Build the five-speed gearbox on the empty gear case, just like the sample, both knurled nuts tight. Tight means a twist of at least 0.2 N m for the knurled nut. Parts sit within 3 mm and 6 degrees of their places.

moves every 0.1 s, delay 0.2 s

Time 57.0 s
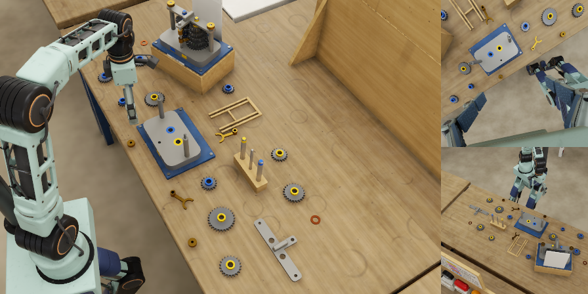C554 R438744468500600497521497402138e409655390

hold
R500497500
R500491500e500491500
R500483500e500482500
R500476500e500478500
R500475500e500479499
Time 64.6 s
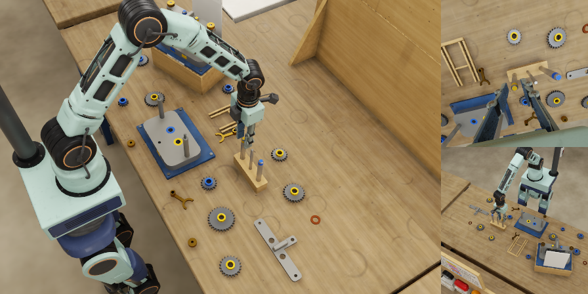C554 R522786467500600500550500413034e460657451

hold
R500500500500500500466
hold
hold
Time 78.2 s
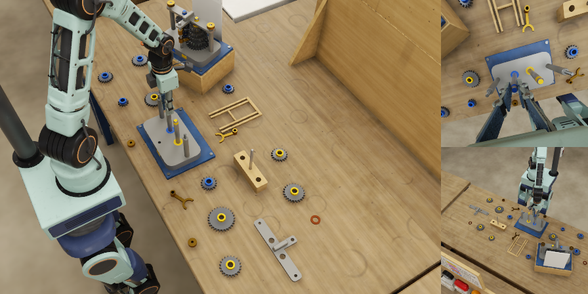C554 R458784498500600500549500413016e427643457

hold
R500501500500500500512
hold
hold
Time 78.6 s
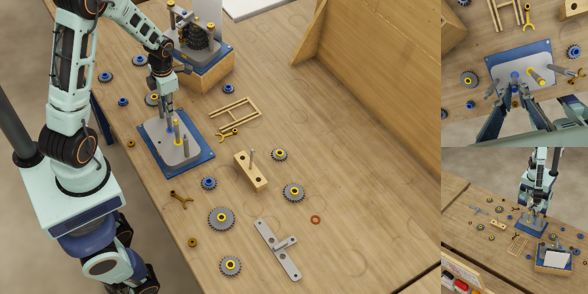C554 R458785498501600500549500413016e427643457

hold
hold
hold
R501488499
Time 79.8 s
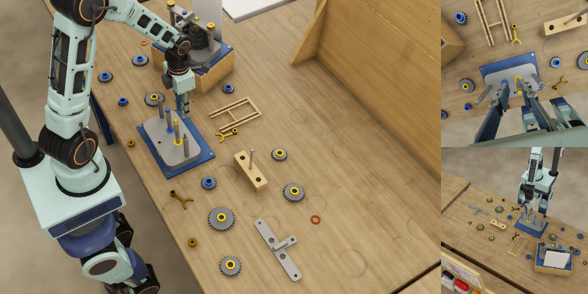C554 R479775486500600501549500413028e432641448

R544501474500500500500
R543501474
R544501474
R544501475
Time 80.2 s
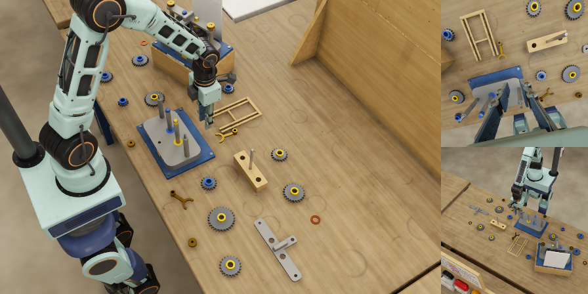C554 R496775476499600500549501413028e442644446

R544501475
R543500475
R541500476
R534501480
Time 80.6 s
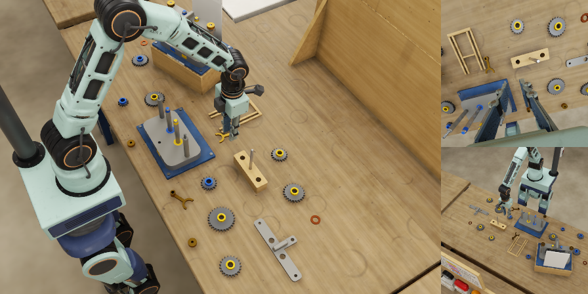C554 R515776465499600500549500413028e453649444

R523501486
R512500492
hold
R500500500
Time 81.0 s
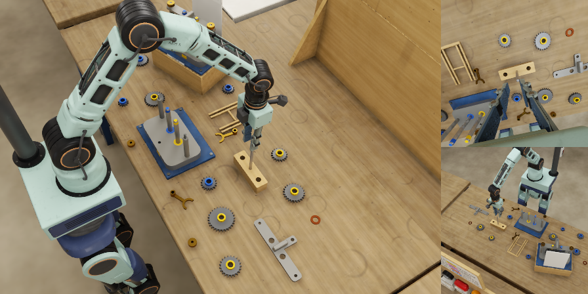C554 R528776457500600500549500413028e460653442

hold
R500501500
R500507499
R500514499
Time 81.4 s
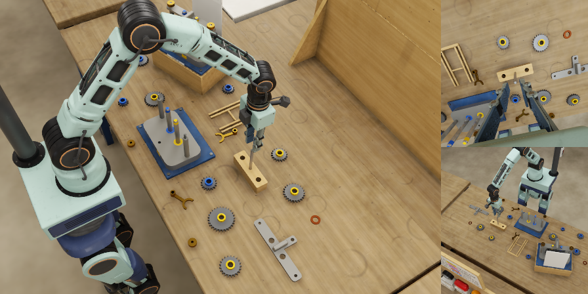C554 R528776457500600500549500413028e460653442

R500518499
R500517499
R500515499
R500513500
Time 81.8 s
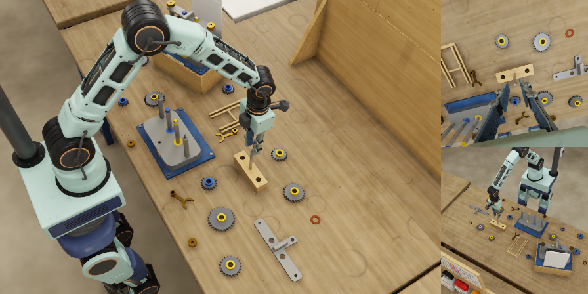C554 R528782457500600500549500413028e463656443

R500509500
R500505500
R500502500
hold
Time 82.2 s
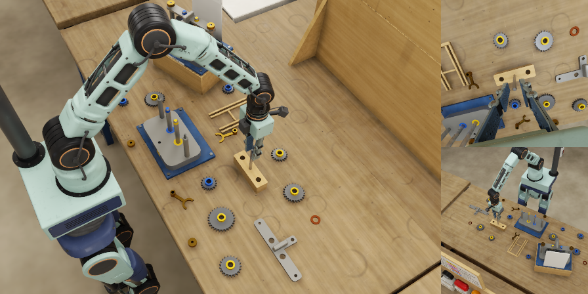C554 R528787456500600500549500413028e465657444

R500500500500500500472
hold
hold
hold
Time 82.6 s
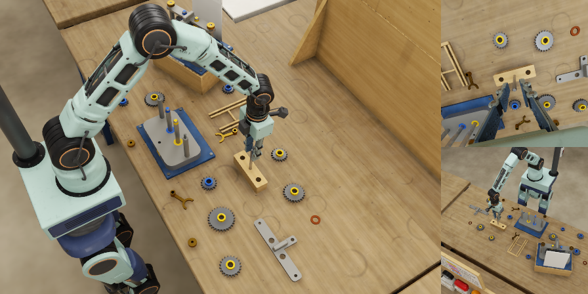C554 R528787456500600500549500413026e465658444

hold
hold
hold
hold
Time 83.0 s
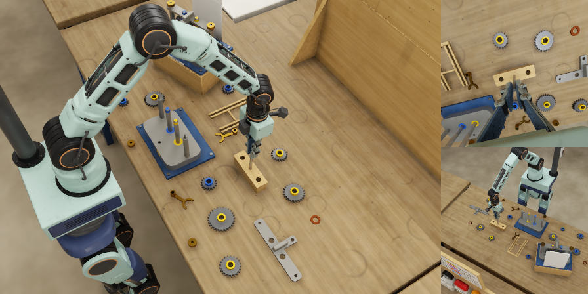C554 R528787456500600500549500413009e465658444

R500486500
R499471501
R493459503
R484456506
R470462512
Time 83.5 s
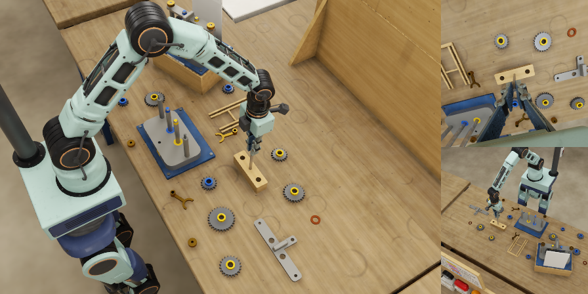C554 R528779456500600500549500413009e459652442

R458473517
R453479519
R452479520
R453479519
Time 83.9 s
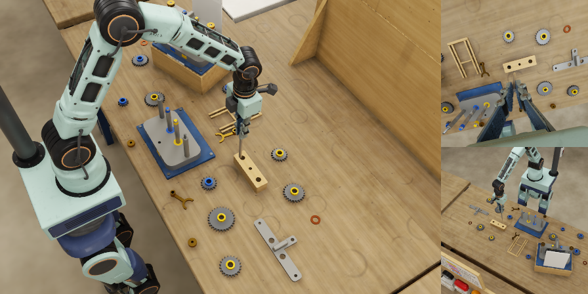C554 R513764462501600500549500413009e443642439

R453479519
R453480519
R453480519
R452480519
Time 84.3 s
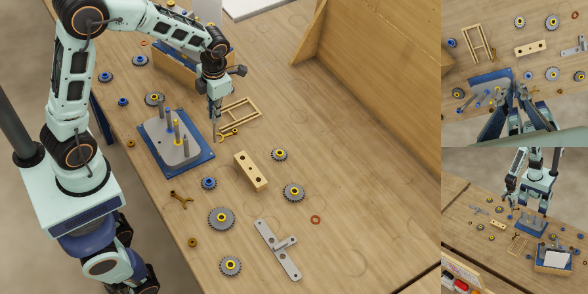C554 R493755471501600500549500413009e427635434

R452481520500499501500
R451486520
R453496519
R463518516
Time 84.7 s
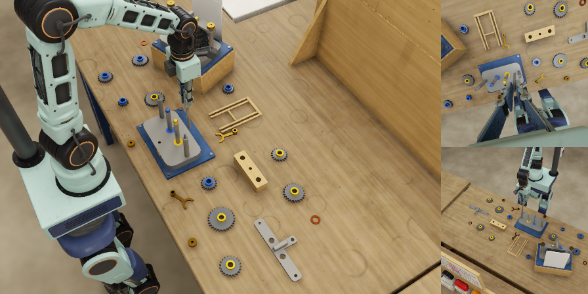C554 R472747479501600500550500413009e415632426

R474539512
R484550508500500501500
R489551505
R491543503
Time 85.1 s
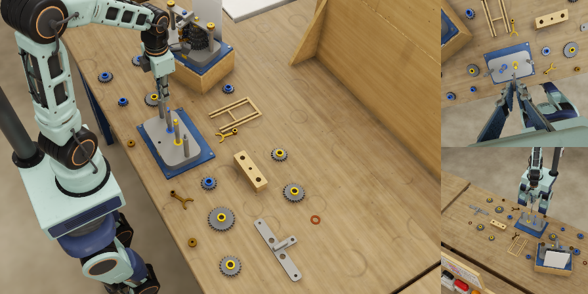C554 R457757485500600500550500413009e417633431

R494531502
R497516500
hold
hold
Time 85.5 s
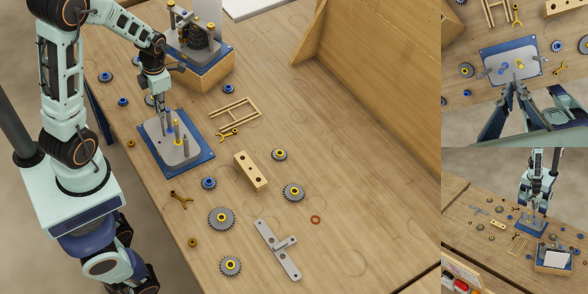C554 R454774487500600500550500413009e423636440

hold
R495502498
R490503495
R489503495
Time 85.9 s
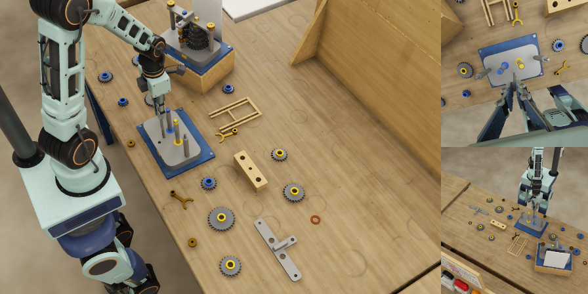C554 R453775486500600500550500413009e423636440

R491503496
R495505498
R498507499
R500508499
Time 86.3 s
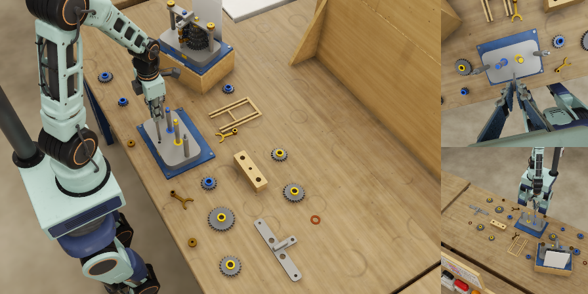C554 R449776485500600500550500413009e421636440

R500508500
R500510500
R500513500
R500513500
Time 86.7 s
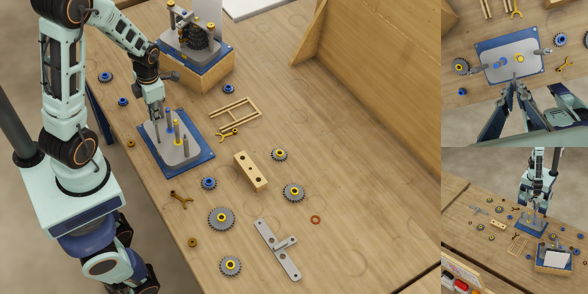C554 R449780484500600500550500413009e424637443

R500512500
R500508500
hold
hold
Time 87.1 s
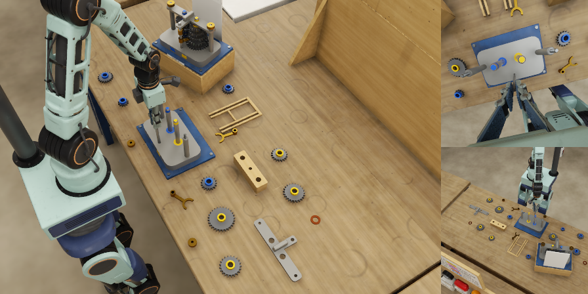C554 R449785484500600500550500413009e426639447

R500500500500500500513
hold
hold
hold
